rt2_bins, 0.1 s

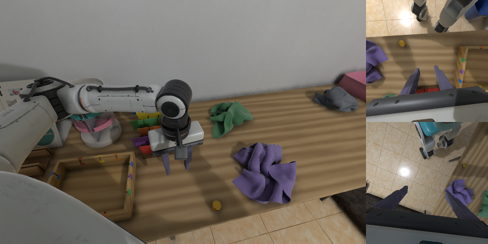R 310 -290 344, 0 0 -100, 58 81 0, 128. L 362 171 144, 0 1 -100, -70 71 0, 49. Base. Camera 143 38 584, 64 33 -69, 46 -89 0

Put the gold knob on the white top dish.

0 128 128 128 128 128 128 0 127 110 120 127 129 127 157 128 128 128
